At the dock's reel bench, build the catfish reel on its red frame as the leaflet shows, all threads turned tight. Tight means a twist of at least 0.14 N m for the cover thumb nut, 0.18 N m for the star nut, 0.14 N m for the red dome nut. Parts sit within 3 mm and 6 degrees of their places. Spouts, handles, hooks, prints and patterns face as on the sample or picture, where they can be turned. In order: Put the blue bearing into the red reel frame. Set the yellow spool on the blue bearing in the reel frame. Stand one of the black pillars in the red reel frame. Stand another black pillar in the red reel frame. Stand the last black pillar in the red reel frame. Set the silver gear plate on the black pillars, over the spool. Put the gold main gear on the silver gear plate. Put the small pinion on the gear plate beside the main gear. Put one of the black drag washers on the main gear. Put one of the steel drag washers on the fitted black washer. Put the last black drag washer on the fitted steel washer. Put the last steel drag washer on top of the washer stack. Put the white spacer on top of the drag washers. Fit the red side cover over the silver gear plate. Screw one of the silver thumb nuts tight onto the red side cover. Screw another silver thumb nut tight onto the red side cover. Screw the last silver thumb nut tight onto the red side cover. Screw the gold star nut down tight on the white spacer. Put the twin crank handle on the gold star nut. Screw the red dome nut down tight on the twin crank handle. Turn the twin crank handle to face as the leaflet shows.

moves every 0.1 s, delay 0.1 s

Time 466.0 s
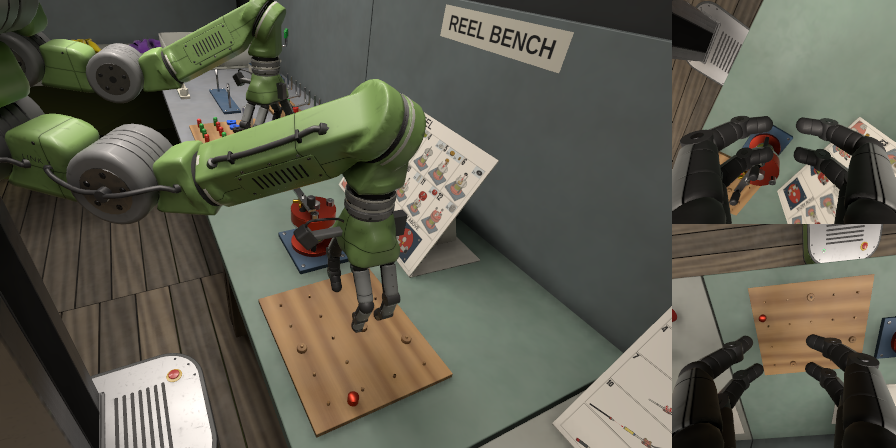C535 R515603350500600501465499594056t519459647i518531647m482532647r482468647e441561358 L467595471501600500551500586022t518519630i518481631m482481631r482519631e396559456

R502512493499503499500t500512500i500494500m500494500r500506500 L472498548500480501500e485497511
R502513493500503499500t500512500i500494500m500494500r500506500 L472498548501480501500e487500510
R502512493500503500500t500513500e502505498 L472497548501480500500e490500510
R502512493500503500500t500507498i500488497m500488497r500513497 L471498547501480500500e492500511
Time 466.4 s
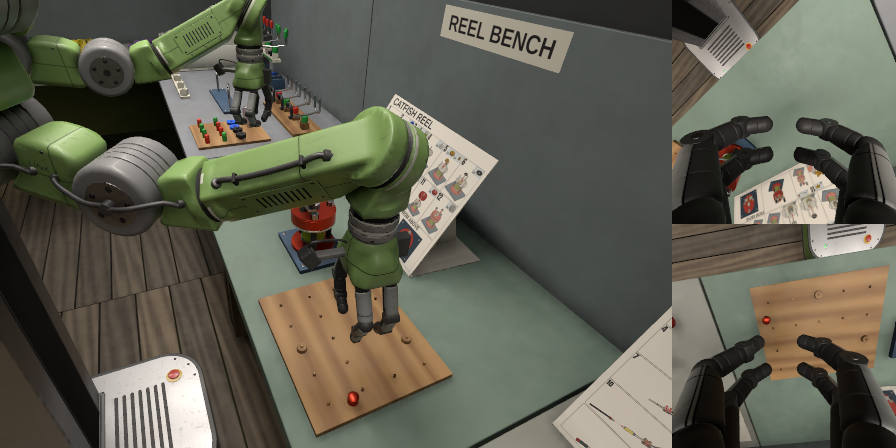C535 R516609347500600501469499595033t519473647i518522647m482522647r482478647e442565357 L455595491500600500523500597022t518519630i518481631m482481631r482519631e389558461

R502512492499503500500t500502500i500499500m500498500r500502500e501503499 L471498547501480501500e494499512
R501513493500503500500t500502500i500501500r500499500 L472498547500480501500
R502512493500503499500m500504501 L472497547500480500500
R502513493500503499500 L472498547501480501500
